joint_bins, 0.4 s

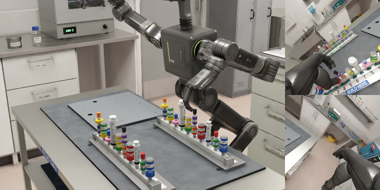R joints 149 65 -78 88 -84 115 -154, 369 -394 1273, 0 0 -100, 100 0 0, 96, tips 15 -12 123, 21 106 124, 4 106 125, -13 107 122, -28 104 102. L joints 118 93 -85 86 92 -77 -7, 425 593 1019, 3 -1 -100, -100 0 -3, 33, tips 15 -23 124, 24 -70 125, 6 -71 125, -10 -42 59, -21 -39 53. Torso joints 210. Base. Camera 1241 1654 1534, -46 -82 -33, -87 50 -2

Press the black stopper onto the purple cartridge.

128 128 128 128 128 128 128 255 128 128 128 128 128 128 128 128 128 128 128 128 128 128 128 136 145 149 144 129 99 128 99 128 127 128 128 129 129 128 129 128 128 128 130 128 128 130 128 128 128 128
